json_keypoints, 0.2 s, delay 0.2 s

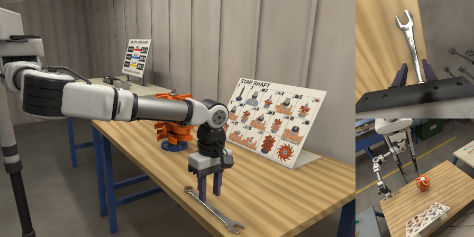R 724 -325 45, 1 0 -100, -96 -28 -1, 38. Base. Camera 467 -912 446, 26 92 -29, 96 -28 0
{"arm": {"points": [722.7, -325.0, 165.1, 751.8, -316.9, 45.4, 695.9, -333.3, 44.9]}, "base": [0.0, 0.0, 0.000]}

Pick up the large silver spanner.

{"arm": {"points": [723.9, -332.5, 134.1, 752.6, -324.2, 14.3, 696.8, -340.5, 13.9]}}
